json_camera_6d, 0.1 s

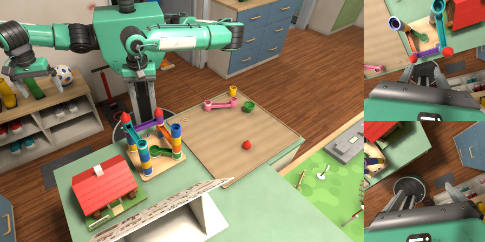R -508 -109 803, 1 70 71, -97 17 -15, 110. L -144 -99 819, 2 70 71, -100 7 -5, 54. Base. Camera 1561, -1 -70 -71
{"right": {"position": [-0.508, -0.109, 0.803], "rotation": [0.229, 0.694, -0.683, -0.973, 0.172, -0.152], "gripper": 0.110}, "left": {"position": [-0.144, -0.099, 0.819], "rotation": [0.087, 0.708, -0.701, -0.996, 0.073, -0.050], "gripper": 0.054}, "base": [0.000, 0.000, 0.000]}

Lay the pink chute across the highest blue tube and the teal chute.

{"right": {"position": [-0.508, -0.109, 0.803], "rotation": [0.229, 0.693, -0.683, -0.973, 0.171, -0.153], "gripper": 0.110}, "left": {"position": [-0.090, -0.124, 0.846], "rotation": [0.342, 0.666, -0.663, -0.940, 0.254, -0.229], "gripper": 0.054}, "base": [0.000, 0.000, 0.000]}
